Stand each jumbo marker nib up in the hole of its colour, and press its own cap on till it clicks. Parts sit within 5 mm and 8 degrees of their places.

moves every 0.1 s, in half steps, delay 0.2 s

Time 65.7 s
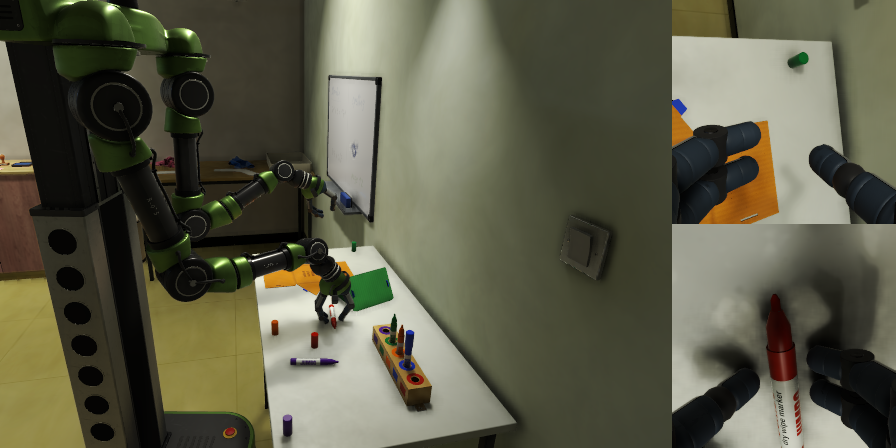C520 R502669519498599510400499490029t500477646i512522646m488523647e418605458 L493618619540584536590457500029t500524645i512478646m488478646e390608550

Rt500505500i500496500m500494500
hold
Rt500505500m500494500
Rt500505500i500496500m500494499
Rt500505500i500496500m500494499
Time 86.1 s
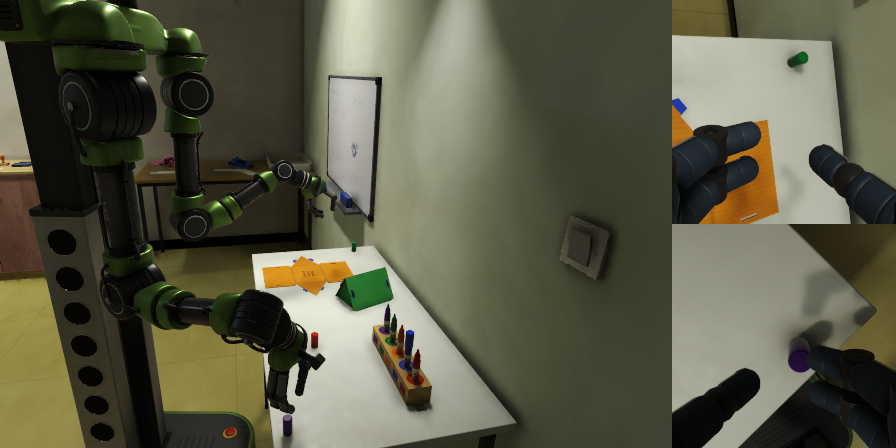C520 R481653415503600500449501414029t500477645i512522647m488523647e397608444 L494618619540584536590457500029t500524645i512478646m488478646e390608550

hold
hold
hold
R498512502500500502500
R496524504
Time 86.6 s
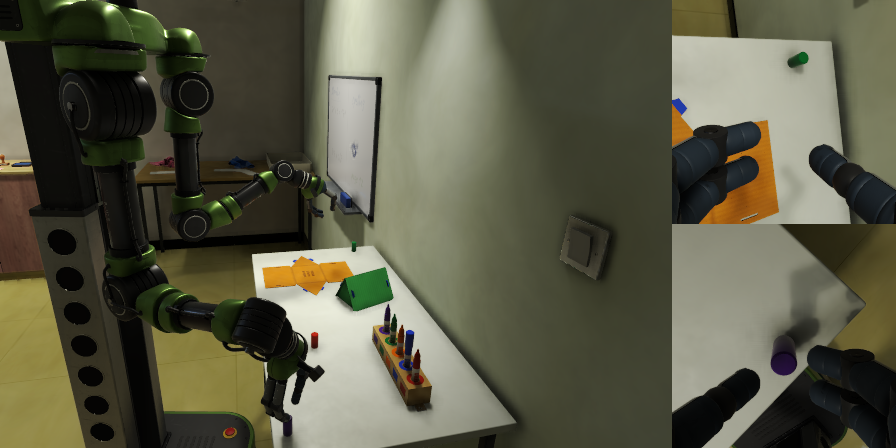C520 R480654414501600500448500415029t500477645i512522647m488523647e398608444 L493618619540584536590457500029t500524645i512478646m488478646e390608550

R496536504
R496540504
R496540502
R498536502
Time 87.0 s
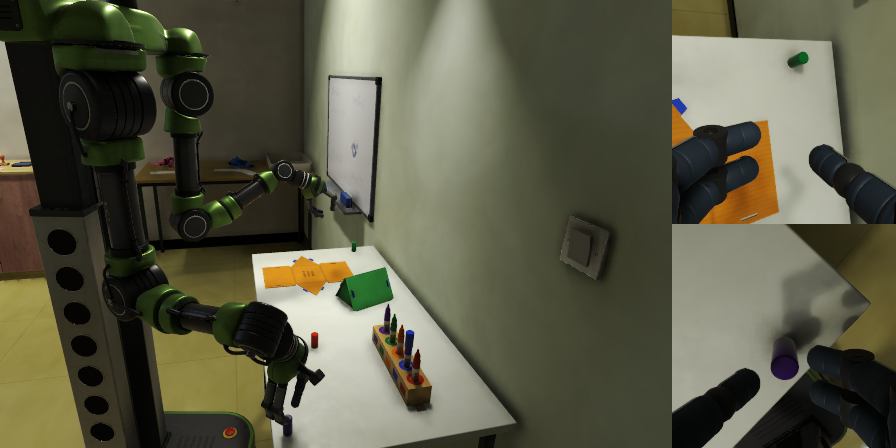C520 R480658415499600500448500415029t500477645i512522647m488523647e397608444 L493618619540584536590457500029t500524645i512478646m488478646e390608550

R498524500
R498512500
hold
hold
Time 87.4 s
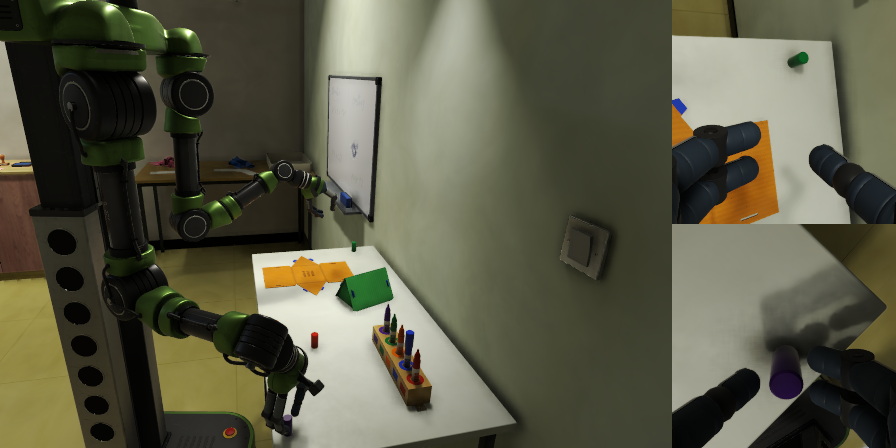C520 R480663415500600500448500415029t500477645i512522647m488523647e397608444 L493618619540584536590457500029t500524645i512478646m488478646e390608550

hold
Rt500504500i500495500m500495500
Ri500494500m500494500
Rt500505500m500494500
Rt500505500i500494499m500494499
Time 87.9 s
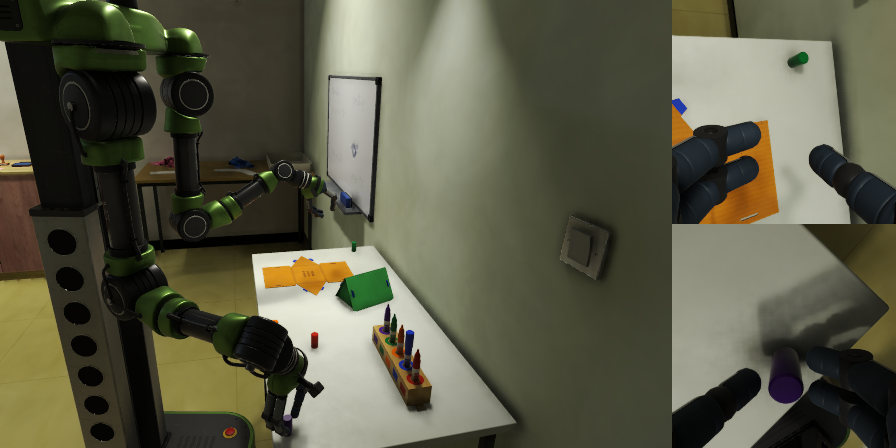C520 R480664415500600500448500415023t500479645i512519647m488519647e397608444 L493618619540584536590457500029t500524645i512478646m488478646e390608550

Rt500505500i500494500m500494500
Rt500505500m500494500
Rt500502500i500495500m500495500
Rt500505498i500496498m500496498
